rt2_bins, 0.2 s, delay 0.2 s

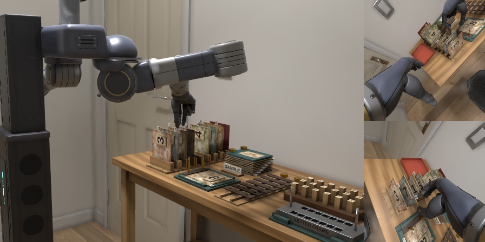R 442 14 176, 0 -1 -100, 78 63 0, 35, tips 15 22 124, 23 72 125, 6 72 126, -10 40 65, -21 39 59. L 307 276 259, -12 0 -99, -96 24 12, 96, tips 15 12 123, 21 -106 124, 4 -106 125, -13 -107 122, -28 -104 102. Base. Camera -396 -1170 443, 57 80 -18, 81 -58 2

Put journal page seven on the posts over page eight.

0 126 142 128 128 127 87 161 128 128 128 128 128 128 128 128 128 128 128 128 128 128 128 128 128 128 128 128 128 0 128 128 128 128 128 128 128 128 128 128 128 128 128 128 128 128 128 128
